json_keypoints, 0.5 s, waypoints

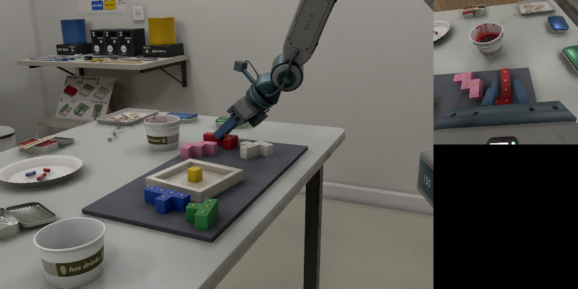R 577 -311 45, 68 -27 -68, -37 -93 0, 34. Camera 491 782 344, 9 -95 -29, -100 -8 -3
{"arm": {"points": [495.7, -278.1, 126.7, 587.3, -285.4, 44.9, 567.0, -335.9, 44.7]}}

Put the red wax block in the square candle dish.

{"arm": {"points": [495.7, -278.6, 124.9, 583.4, -294.6, 42.7, 570.9, -326.7, 42.9]}}
